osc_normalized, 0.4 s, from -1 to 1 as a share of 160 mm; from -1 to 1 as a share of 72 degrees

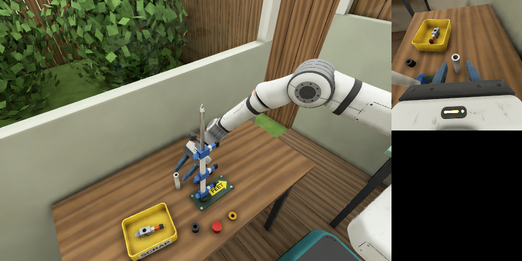R 627 457 78, -7 81 -58, 100 8 -1, 46. Camera 174 643 751, 64 -37 -68, -52 -85 -3

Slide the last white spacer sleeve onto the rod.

[-0.011, 0.100, -0.164, 0.000, 0.000, 0.000, 0.47]
